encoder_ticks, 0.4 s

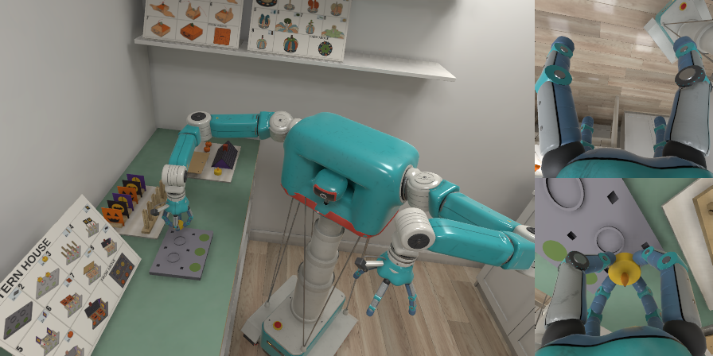R joints 58 68 -61 95 -96 83 -6, 475 -370 77, 0 0 -100, -71 -70 -1, 31, tips 0 -22 122, 23 0 123, 0 23 123, -21 0 122. L joints 79 83 -58 118 -74 97 -35, 385 327 265, 0 0 -100, 0 -100 0, 126, tips 0 73 123, 73 0 123, 0 -73 123, -73 0 123. Torso joints 457. Base. Camera 996 384 934, -66 -48 -58, -64 76 10
2710,2823,1354,3134,951,2991,1979,31,0,-22,122,23,0,123,0,23,123,-21,0,122,2946,2990,1392,3389,1208,3154,1647,126,0,73,123,73,0,123,0,-73,123,-73,0,123,457,0,0,2048

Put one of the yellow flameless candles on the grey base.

2795,2642,1327,2937,923,3015,1899,16,0,-12,118,6,0,116,3,7,116,-7,0,116,2946,2990,1392,3389,1208,3154,1648,126,0,73,123,73,0,123,0,-73,123,-73,0,123,457,0,0,2048
